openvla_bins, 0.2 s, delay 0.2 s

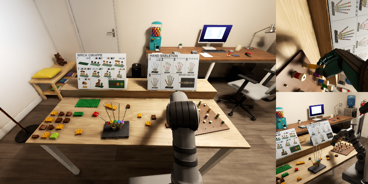R 315 92 816, 54 65 53, -2 -62 78, 8, tips 13 28 104, 20 48 105, 5 49 105. Base. Camera 1415, 0 -79 -62

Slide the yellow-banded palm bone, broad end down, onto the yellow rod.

118 117 115 128 126 126 0 128 128 128 128 128 128 128 128 128 128 128 128
